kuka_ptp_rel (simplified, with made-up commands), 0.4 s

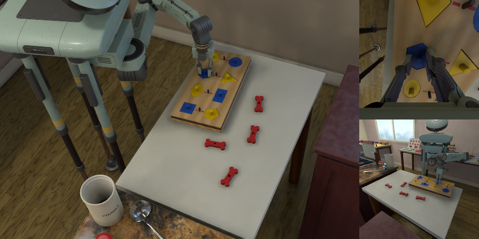R joints -96 101 68 136 -113 -96 44, 501 128 67, 0 0 -100, 100 3 0, 27. Torso joints 618. Base. Camera 850 -1255 1501, -22 59 -78, 97 22 -10

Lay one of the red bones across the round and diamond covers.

PTP_REL {A1 0.42, A2 0.97, A3 -2.71, A4 -1.58, A5 -2.48, A6 -1.64, A7 0.15}
